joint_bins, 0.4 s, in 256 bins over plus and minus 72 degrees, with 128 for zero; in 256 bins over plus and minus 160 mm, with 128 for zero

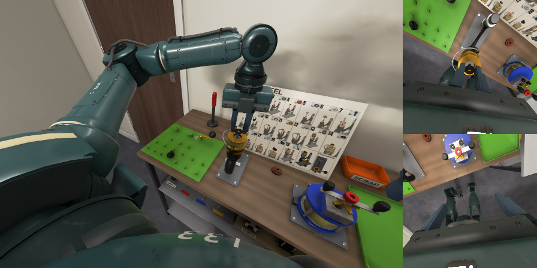R joints 131 45 -94 119 -52 98 -105, 317 -154 317, 0 0 -100, 0 -100 0, 110. L joints 106 42 -87 107 105 -100 90, 420 156 235, 0 0 -100, 40 -92 0, 23. Torso joints 333. Base. Head 37 40. Camera 97 51 483, 61 46 -64, 60 -80 0

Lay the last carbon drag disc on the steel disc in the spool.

128 128 128 128 128 128 128 255 127 128 127 129 127 129 128 43 128 128 128 128 128 128
